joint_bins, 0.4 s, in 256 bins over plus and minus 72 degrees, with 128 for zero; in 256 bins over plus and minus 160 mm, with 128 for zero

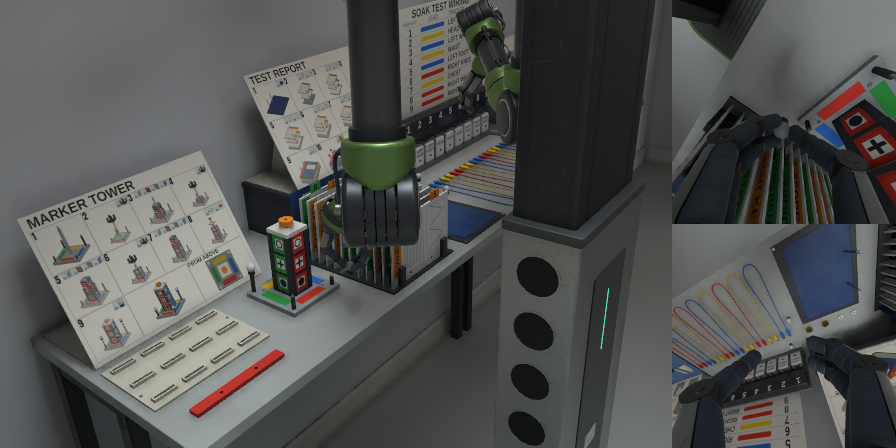R joints 43 -10 127 -30 -85 -113, 335 -511 263, 29 -11 -95, 34 94 0, 50, tips 0 -34 145, 12 33 147, -12 33 147. L joints -52 -19 103 -41 -76 -79, 319 26 71, 12 -17 -98, 80 60 -1, 6, tips 0 12 144, 12 -11 146, -12 -10 146. Torso joints 845. Base. Camera -462 914 715, 61 -67 -43, -76 -65 -6

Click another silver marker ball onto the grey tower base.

128 128 128 128 128 128 100 128 128 128 128 128 128 128 128 128 134 140 115 128 113 146 0 128 128 128 128 128 128 128 128 128 128 128 128 128
